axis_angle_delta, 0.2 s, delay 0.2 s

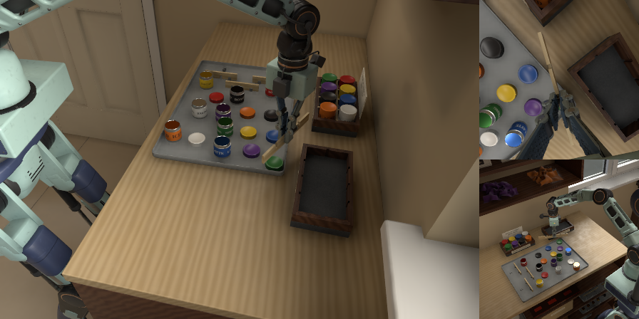R 658 99 86, 4 -2 -100, 87 -49 4, 5. Base. Camera 613 -589 637, -7 72 -69, 99 12 3

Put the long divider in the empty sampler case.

position: 5.8 -8.1 0.1; rotation: -0.03 -0.04 1.00 15.4; gripper: 0.0
base: 0.0 0.0 0.0
